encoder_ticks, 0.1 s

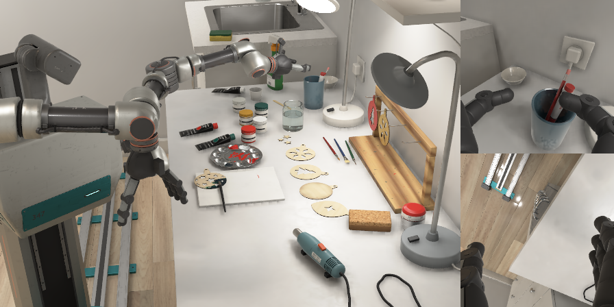R joints 136 6 -119 78 -40 83 147, 483 29 233, 0 0 -100, 0 100 0, 126, tips 0 -75 145, 23 74 147, 0 74 147, -23 74 147. L joints 90 136 -83 65 -131 24 -52, -39 1079 171, 6 97 -22, 100 -7 -2, 50, tips 0 34 132, 23 -100 132, 0 -34 135, -23 -102 130. Torso joints 465. Base. Camera 1518 -624 970, -68 58 -45, 66 75 -3
3598,2116,694,2939,1590,2995,3718,126,0,-75,145,23,74,147,0,74,147,-23,74,147,3067,3596,1102,2784,553,2318,1462,50,0,34,132,23,-100,132,0,-34,135,-23,-102,130,465,0,0,2048

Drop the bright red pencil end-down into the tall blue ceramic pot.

3599,2116,695,2937,1591,2997,3718,126,0,-75,145,23,74,147,0,74,147,-23,74,147,3019,3650,1129,2864,601,2372,1456,80,0,52,145,23,-104,128,0,-51,146,-23,-102,130,465,0,0,2048
